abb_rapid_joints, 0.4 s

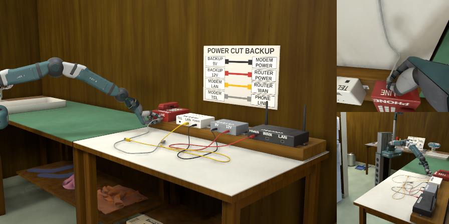R joints 9 68 53 10 -162, 889 -159 65, 94 -34 -10, -2 25 -97, 0, tips 14 36 124, 17 56 125, 7 45 63. Torso joints 575. Base. Camera 73 -1992 453, 42 89 -17, 90 -43 -1
MoveAbsJ [9.2,68.0,53.2,10.5,-162.4], vmax, fine, tool0;
g_MoveTo 0.0;
Set_thumb [14.3,36.5,123.6];
Set_index [17.4,55.7,125.1];
Set_middle [6.8,44.8,62.9];
Set_torso [575.3];
Set_base [0.0,0.0,0.0];

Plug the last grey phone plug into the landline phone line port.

MoveAbsJ [8.8,69.6,49.8,12.2,-162.3], vmax, fine, tool0;
Set_thumb [21.3,62.6,112.5];
Set_index [21.6,30.7,112.1];
Set_middle [6.7,44.9,62.4];
